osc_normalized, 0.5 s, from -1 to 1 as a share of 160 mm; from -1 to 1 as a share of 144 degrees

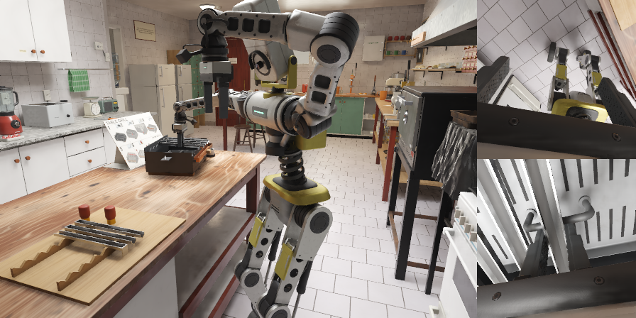R 242 -733 131, 4 -3 -100, 48 87 0, 22. L 341 216 427, 0 0 -100, 0 -100 0, 110. Base. Camera 596 999 527, -36 -89 -27, -93 38 -1

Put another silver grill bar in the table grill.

[0.000, 0.000, -0.006, 0.001, 0.001, 0.000, 0.33, 0.000, 0.000, 0.000, 0.000, 0.000, 0.000, -1.00, 0.000, 0.000, 0.000]
